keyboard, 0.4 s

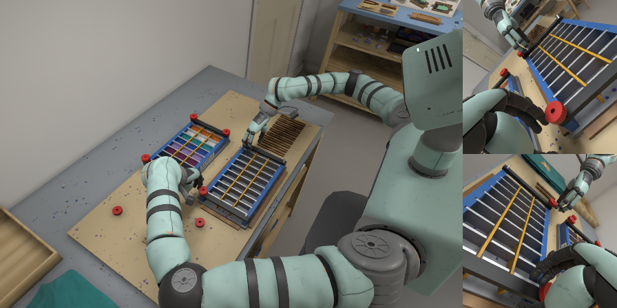R 117 709 713, 0 100 0, -79 0 -61, 31, tips 15 19 104, 20 61 105, 5 64 105. L -79 709 499, 0 100 0, -47 0 -89, 31, tips 10 -18 104, 20 -61 105, 5 -61 105. Base. Camera 784, 4 73 68, 100 -5 0

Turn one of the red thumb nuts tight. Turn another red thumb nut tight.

R> a21 w15 x11 thumb -1 -1 0 L> d25 s6 thumb 1 1 0 index -1 0 0
